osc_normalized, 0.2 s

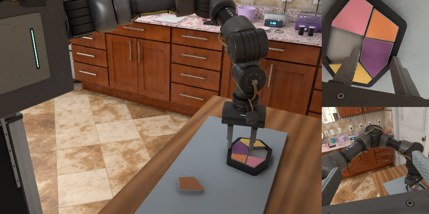R 321 85 494, 8 99 -7, 100 -7 7, 110. L 533 419 41, 1 0 -100, -91 -42 -1, 48. Camera 872 -333 570, -57 68 -46, 77 64 0

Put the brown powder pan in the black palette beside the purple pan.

[0.000, 0.000, 0.000, 0.000, 0.000, 0.000, -1.00, 0.002, -0.123, 0.118, 0.063, -0.161, 0.070, -0.22]
